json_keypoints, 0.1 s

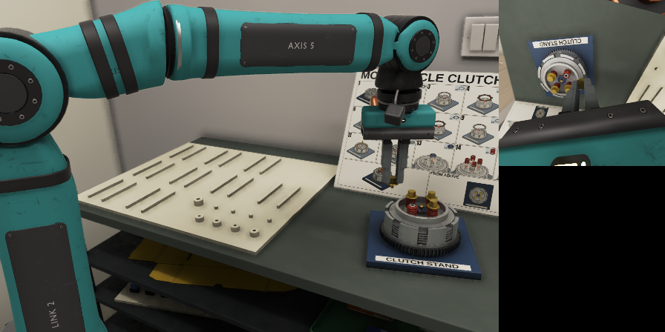R 439 -420 1004, 0 0 -100, -21 98 0, 11. Camera -292 -443 1312, 86 35 -37, 35 -94 -6
{"arm": {"points": [439.0, -420.2, 1123.5, 442.3, -434.9, 1003.5, 435.8, -404.8, 1003.6]}}

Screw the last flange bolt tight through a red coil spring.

{"arm": {"points": [440.7, -456.4, 1109.9, 443.8, -465.3, 989.9, 437.2, -446.4, 990.0]}}
